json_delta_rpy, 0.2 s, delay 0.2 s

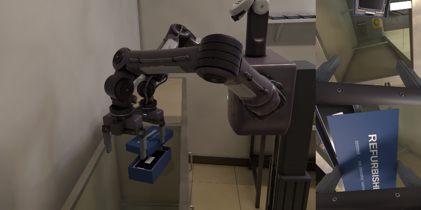R 452 35 92, 0 -1 -100, 89 -46 0, 102. L 495 289 170, 0 0 -100, -95 30 0, 110. Base. Camera 304 1051 605, 10 -93 -35, -99 -9 -5

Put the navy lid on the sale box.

{"right": {"position": {"x": -4.1, "y": 27.9, "z": 0.1}, "rotation": {"roll": 0.0, "pitch": 0.1, "yaw": 3.1}, "grip": 0.91}, "left": {"position": {"x": -0.1, "y": 0.6, "z": -0.1}}}
